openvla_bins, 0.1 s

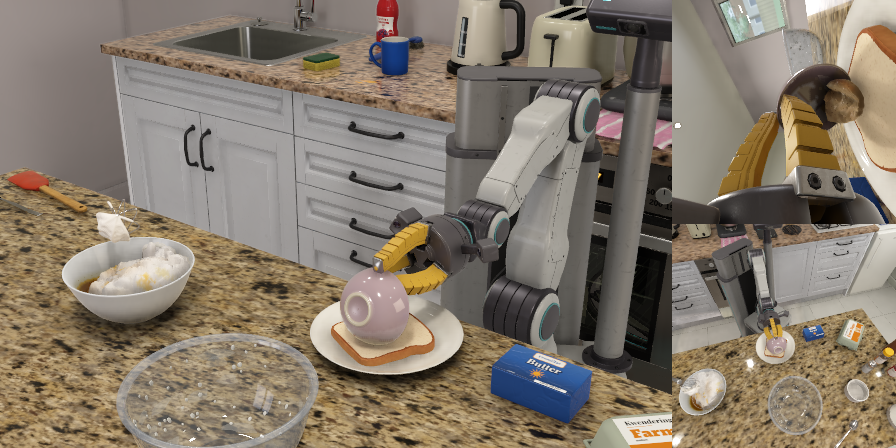R 52 67 1047, -65 26 -71, -2 93 37, 9. Camera 601, -2 -91 -41

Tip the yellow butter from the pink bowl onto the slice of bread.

127 129 127 126 127 129 8
